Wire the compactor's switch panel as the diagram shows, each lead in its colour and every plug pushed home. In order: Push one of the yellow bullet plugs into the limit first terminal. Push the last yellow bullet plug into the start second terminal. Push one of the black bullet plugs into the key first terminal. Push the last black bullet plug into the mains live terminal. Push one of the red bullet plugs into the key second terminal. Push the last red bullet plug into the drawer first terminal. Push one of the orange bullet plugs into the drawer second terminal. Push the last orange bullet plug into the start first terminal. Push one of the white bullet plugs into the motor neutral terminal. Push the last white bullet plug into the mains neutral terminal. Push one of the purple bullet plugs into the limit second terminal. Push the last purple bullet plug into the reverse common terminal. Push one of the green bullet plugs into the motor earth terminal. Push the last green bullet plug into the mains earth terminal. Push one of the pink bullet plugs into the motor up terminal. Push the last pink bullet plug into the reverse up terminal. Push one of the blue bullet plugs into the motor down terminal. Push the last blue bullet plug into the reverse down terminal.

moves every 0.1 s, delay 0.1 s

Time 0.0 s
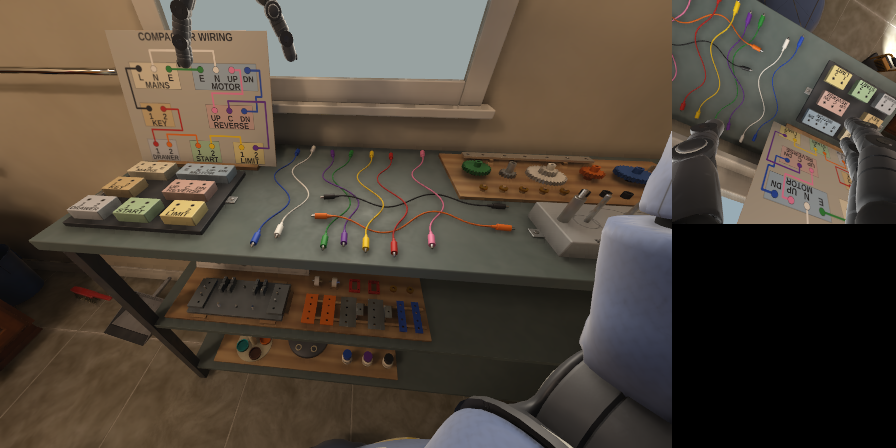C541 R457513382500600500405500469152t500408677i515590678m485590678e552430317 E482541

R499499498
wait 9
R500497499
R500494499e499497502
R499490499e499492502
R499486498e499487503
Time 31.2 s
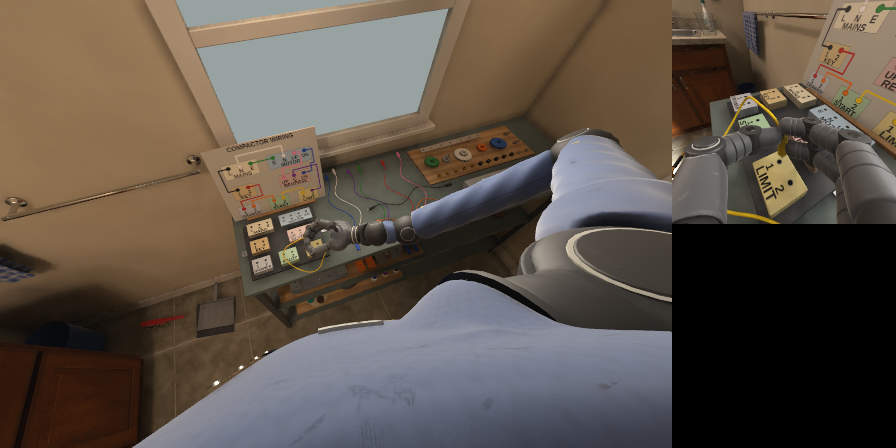C559 R473694355410541517519500598000t500486660i515503660m485512661e640597354 E481558

R496511497
R496507499
R497505499
R498505499
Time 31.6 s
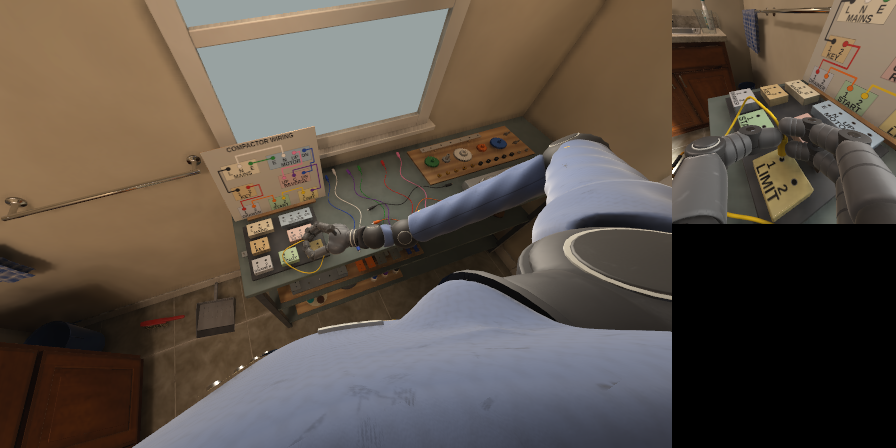C559 R472699354410541517519500598000t500486660i515503660m485512661e638601354 E481558

R500507498t500514491i500491494m500487494
R502509498t500516489i500489492m500485492
R506511498t500518487i500487491m500483491e501501499
R510513498t500520486i500486490m500482490
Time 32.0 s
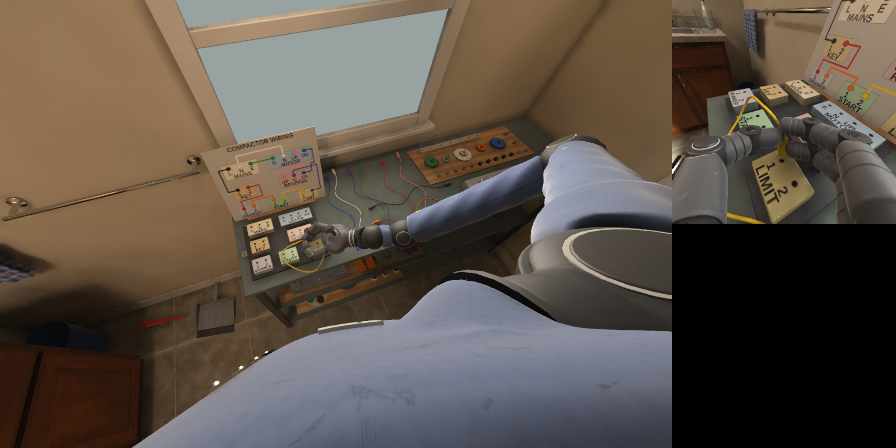C559 R471699355410541517519500598000t500486660i515503661m485512661e637601355 E481558

R510512498t500522484i500485489m500480489
R510514498t500523483i500484488
R508514499i500485489m500479488
Ri500485490
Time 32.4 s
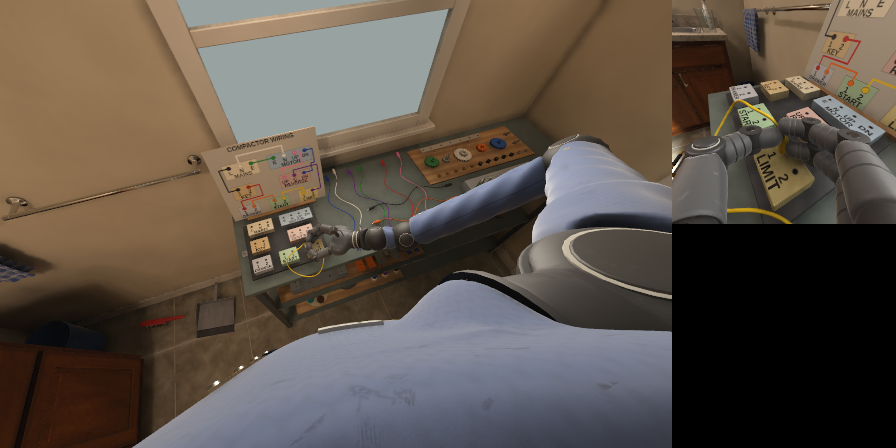C558 R474701355410540517518501598000t500487660i515502659m485512661e638601354 E481558

hold
hold
R504510499
R502506499t500519486i500489492m500483489
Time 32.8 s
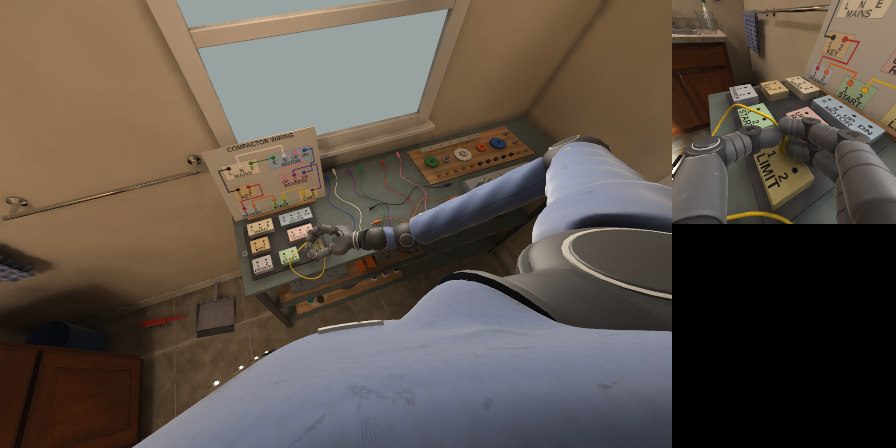C558 R474701355410540517519501598000t500486660i515502659m485512662e638601354 E481558

R500501498t500506494i500503497m500495494
Rt500493498i500518501m500508498
R500500498t500488500i500521502m500512499
Rt500486501i500521503m500513501
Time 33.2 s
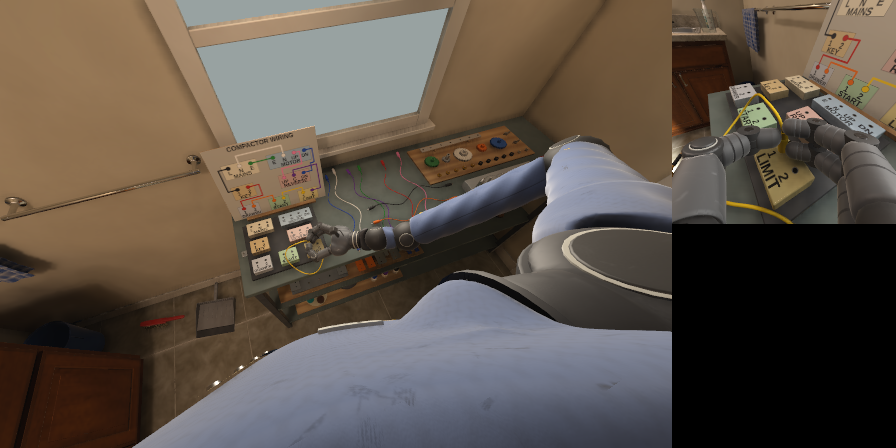C559 R474701354410541517519501598002t500485659i515507657m485513659e638601353 E481558

R499498499t500492500i500510501m500507501
Rt500498499i500503500m500502500
Ri500499500
Rt500501500
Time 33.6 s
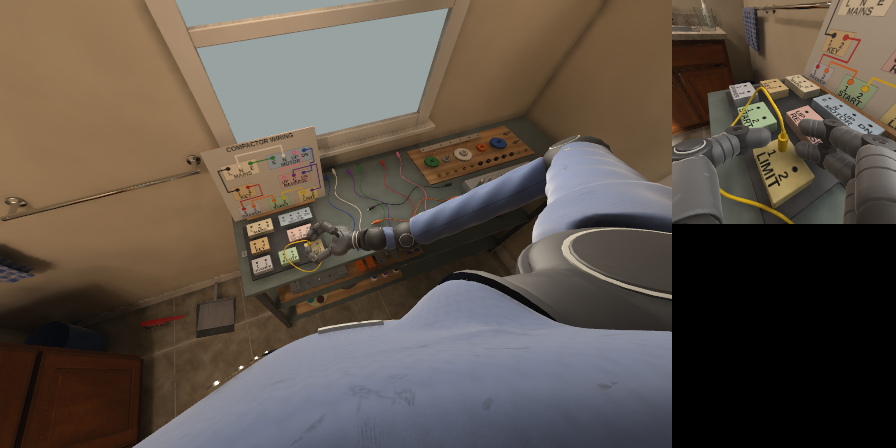C559 R474701354410541517519500598029t500474658i515525660m485524660e638601353 E481558

hold
hold
R499500499
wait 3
R502496498
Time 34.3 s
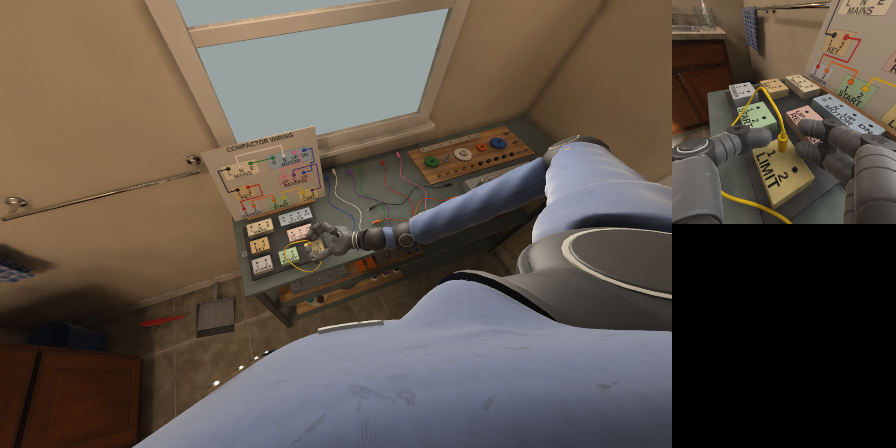C559 R474701354410541517519500598028t500474659i515525660m485524660e638601353 E481558

R504493498
R507486497
R510478496e514482496
R513469496
